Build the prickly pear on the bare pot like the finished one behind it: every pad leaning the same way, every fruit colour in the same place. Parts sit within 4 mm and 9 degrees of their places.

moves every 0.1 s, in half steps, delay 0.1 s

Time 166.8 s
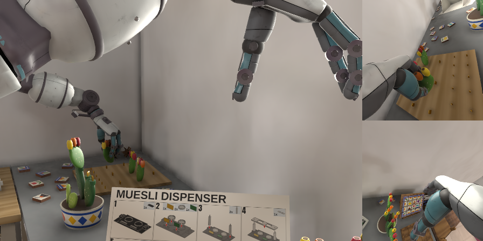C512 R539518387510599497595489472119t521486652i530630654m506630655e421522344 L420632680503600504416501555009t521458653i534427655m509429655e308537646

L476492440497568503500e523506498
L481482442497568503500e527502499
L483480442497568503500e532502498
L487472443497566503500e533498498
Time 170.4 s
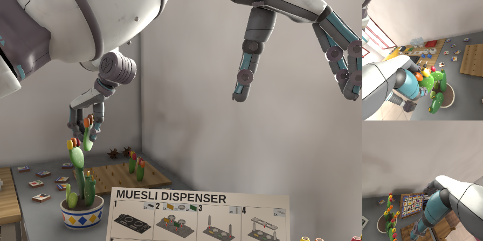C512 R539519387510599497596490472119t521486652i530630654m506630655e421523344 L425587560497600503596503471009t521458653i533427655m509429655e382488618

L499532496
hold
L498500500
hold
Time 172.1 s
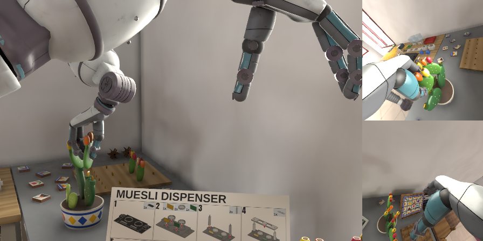C512 R539519387510599497595490472119t521486652i530630654m506630655e421523344 L426597560497600502595504470009t521458653i533427655m509429655e385495617

L501508502
L498508500e503498497
L494512499
L498514500
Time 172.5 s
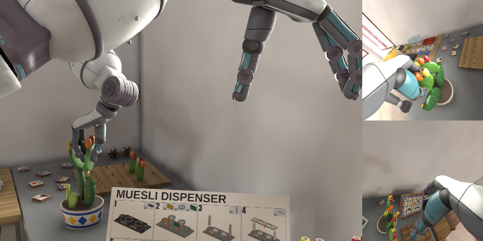C512 R539519387510599497595490472119t521486652i530630654m506630655e421523344 L426599560496600502595505469009t521458653i534427655m509429655e385495617

L500516500500502500500
L501516502
L501514502500502500500
hold
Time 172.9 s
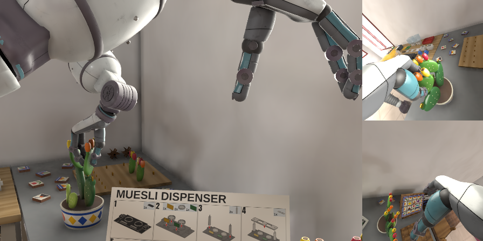C512 R539519387510599497596490472119t521486652i530630654m506630655e421523344 L426603560496600502595505468009t521458653i533427655m509429655e386497616

hold
hold
hold
hold
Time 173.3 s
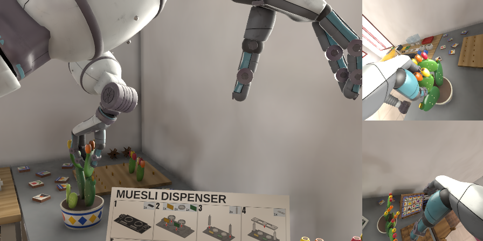C512 R539519387510599497595490472119t521486652i530630654m506630655e421523344 L426603560496600502595505468009t521458653i533427655m509429655e386498616

L500502500t500492498i500504499m500504499
Lt500497499i500501499m500501499
L500502500t500501500i500499500m500499500
hold
Lt500501500i500499500m500499500
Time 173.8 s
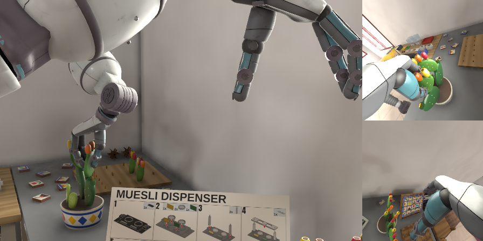C512 R539519387510599497595490472119t521486652i530630654m506630655e421523344 L426604560496600502595505468012t521459654i534426655m509427655e386498616

L500498500t500501500i500499500m500499500
L500494500t500503500i500497500m500497500
L500486500t500506500i500494500m500492500
L500468500t500508500i500491500m500490500e496478501
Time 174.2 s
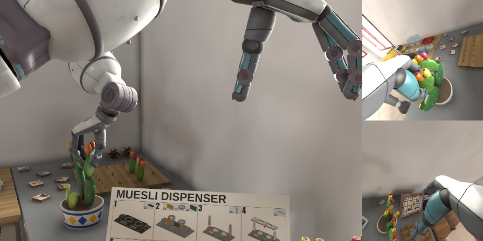C512 R539519387510599497596490472119t521486652i530630654m506630655e421523344 L426602560496600502595505468018t521462654i534423655m509424655e386497616

L500448498t500507500i500491500m500491500e493466502
L500430498i500495500e488458505
L496422499e484458508
L494418500500494500500e477456511
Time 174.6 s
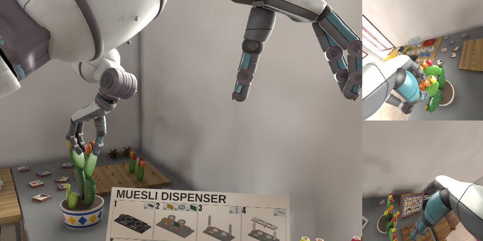C512 R539519387510599497596490472119t521486652i530630654m506630655e421523344 L426588560496600502595504468033t521469654i534415655m509415655e383489618

L487422501500486500500t501501500e474460514
L481442503498474501500e468474521
L469464507498462501500e459488531
L463480509498450500500e447496540
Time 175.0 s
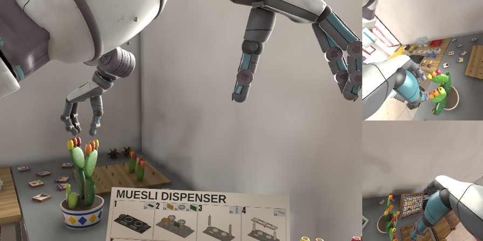C512 R539519386510599497596490472119t521486652i530630654m506630655e421523344 L422575560496600501599504486034t521469654i534415655m509415655e376482622

L454492511498442500500e435504548
L452500513498436500500e423512551
L452504513498432500500e412514554
L452510513496432499500e406516553
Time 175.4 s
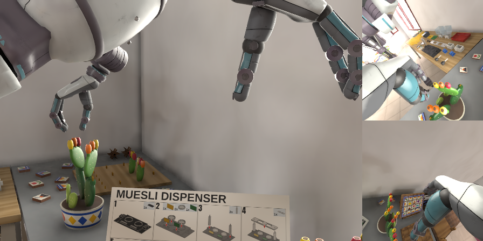C512 R539519387510599497595490472119t521486652i530630654m506630655e421522344 L412574563497600499595503531034t522469654i534415655m509415655e360483633

L451514515496432499500e399518551
L457510516499432498500e391518547
L461508517499432498500e388518542
L463508518498432500500e383520539
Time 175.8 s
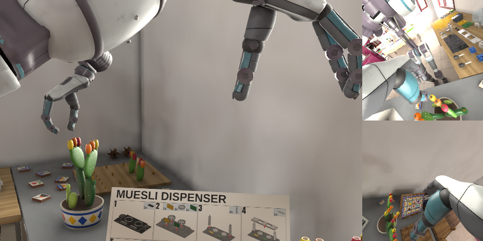C512 R539519387510599497595490472119t521486652i530630654m506630655e421523344 L403576566500600498568502573034t522469654i534415655m509415655e338487643

L466504520498430500500e379522532
L473498524499432498500e376522525
L479500528499432498500e380524518
L487502534499432498500
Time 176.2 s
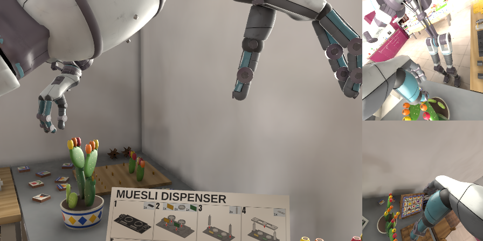C512 R539519387510599497596490472119t521486652i530630654m506630655e421523344 L397576571501600498523501597034t522469654i534415655m509415655e313492648

L498500541500432498500e389542507
L507506547500434498500
L517512556500434498500
L530514563501432496500
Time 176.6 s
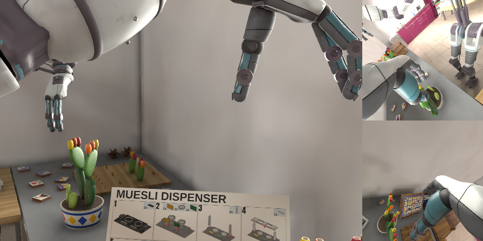C512 R539519387510599497596490472119t521486652i530630654m506630655e421523344 L398577581502600500473501596034t522469654i534415655m509415655e293499649

L538522569501432496500
L549530578502434499500
L559538587502434499500
L568544593502434499500e514496501
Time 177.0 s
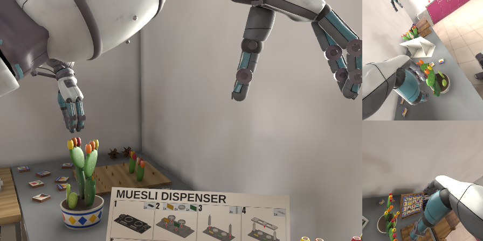C512 R538519387510599497595490472119t521486652i530630654m506630655e421523344 L408583597502600502430500571034t522469654i534415655m509415655e286503649

L573548596502434499500e530490503
L575548597504438499500e544490505
L573552594504444499500e554492505
L572552590504448499500e565492504
